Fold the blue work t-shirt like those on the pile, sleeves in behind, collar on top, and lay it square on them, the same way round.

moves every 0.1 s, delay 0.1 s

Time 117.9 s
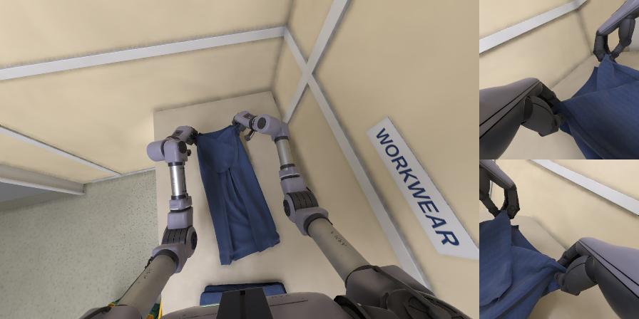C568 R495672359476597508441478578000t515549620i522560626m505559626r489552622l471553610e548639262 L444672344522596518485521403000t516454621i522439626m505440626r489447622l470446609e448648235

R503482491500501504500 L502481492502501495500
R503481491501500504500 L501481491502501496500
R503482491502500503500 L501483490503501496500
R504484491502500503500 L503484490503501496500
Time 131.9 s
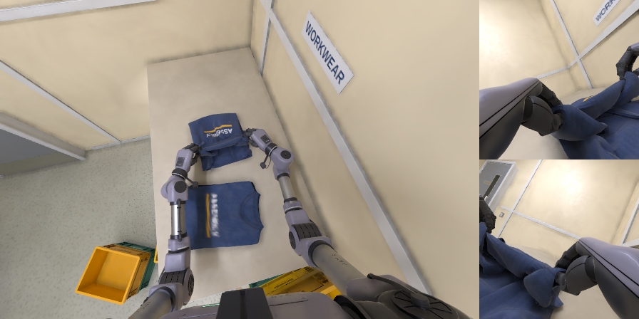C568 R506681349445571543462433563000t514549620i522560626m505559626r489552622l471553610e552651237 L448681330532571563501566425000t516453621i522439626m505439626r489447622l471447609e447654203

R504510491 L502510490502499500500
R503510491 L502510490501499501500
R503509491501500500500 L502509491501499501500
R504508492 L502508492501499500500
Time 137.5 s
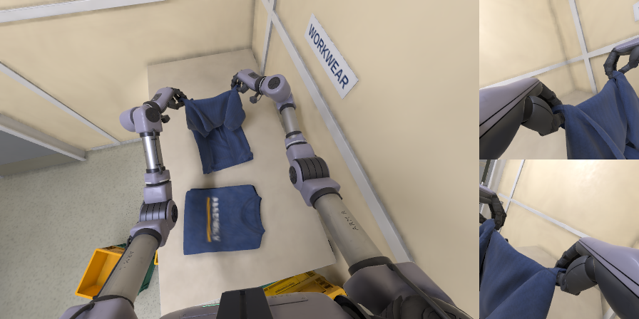C569 R494640389456587523450454573000t514549620i522559626m505559626r489552622l471553610e549616283 L438640371541583538492544411000t516453621i522439626m505439626r489447622l471447609e435634255

B555508503
B559509504
B561509504
B558508503
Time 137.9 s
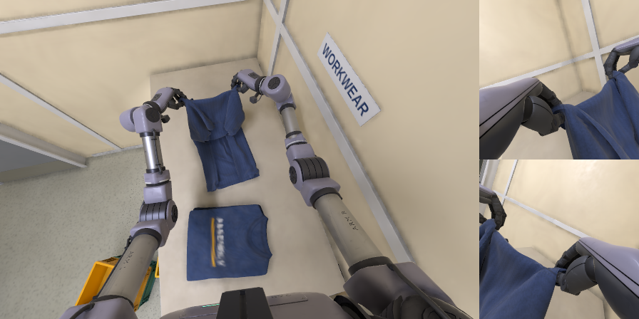C568 R493639389456586524450454573000t514549620i522559626m505559626r489552622l471553610e548616285 L438639371541583538492545411000t516453621i522439626m505439626r489447622l471447609e434634257

B554508503
B547507503
B536505502
B524503501
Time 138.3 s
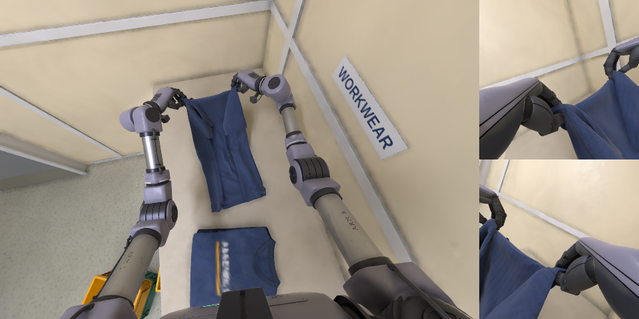C568 R493639389456586524450454573000t514549620i522559626m505559626r489552622l471553610e549616283 L438639371541583538492545411000t516453621i522439626m505439626r489447622l471447609e435634254

B510502501
hold
hold
hold
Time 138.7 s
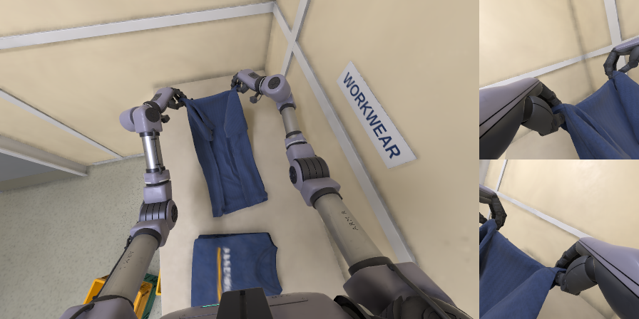C568 R494640389456587523450454573000t514549620i522559626m505559626r489552622l471553610e548616285 L438640371541583538492544411000t516453621i522439626m505439626r489447622l471447609e434634257

hold
hold
hold
hold
hold
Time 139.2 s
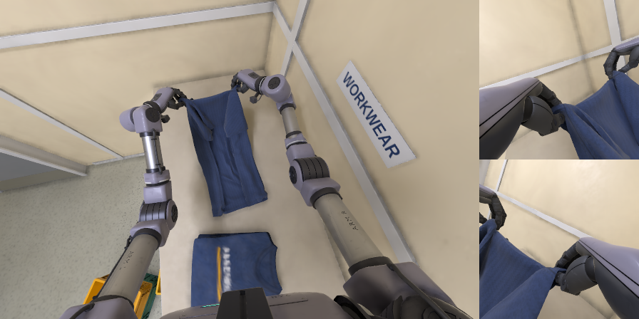C568 R494640389456587523450454573000t514549620i522559626m505559626r489552622l471553610e548616285 L438640371541583538492544411000t516453621i522439626m505439626r489447622l471447609e434634257

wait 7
L500500499
R500500498 B501500500
R501500497 L501500497 B502500500
R501500496 L501500496 B504500500
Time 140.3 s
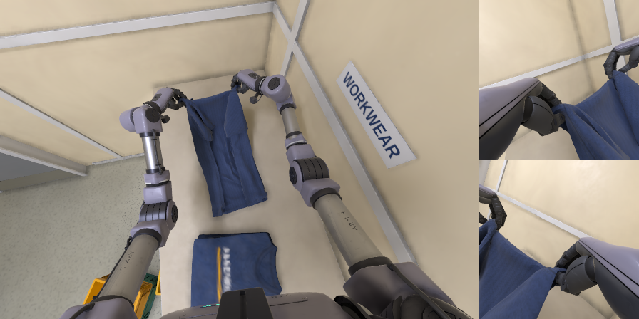C568 R494640388456587523450454573000t514549620i522559626m505559626r489552622l471553610e548617284 L438640370541583538492544411000t516453621i522439626m505439626r489447622l471447609e434635256

R501499495 L501500495 B505501500
R502500494 L501499494 B507501500
R502500493 L501499493 B508501500
R502500492 L502500492 B509501500
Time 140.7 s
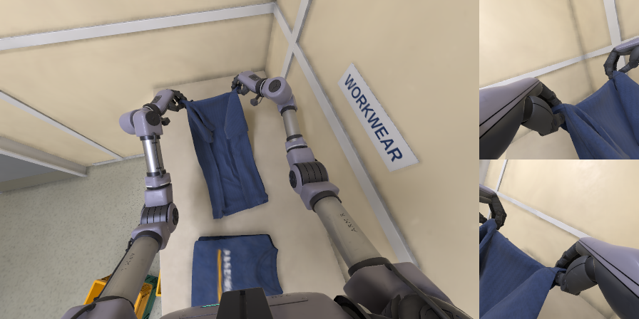C568 R494640385456587524450454573000t514549620i522559626m505559626r489552622l471553610e549621282 L438640368541583538492544411000t516453621i522439626m505439626r489447622l471447609e435637254

R502499490 L502500490 B510501500
R502500489 L502500489 B511501500
R503500488 L503500488 B512501500
R503500488 L503499488 B513501500
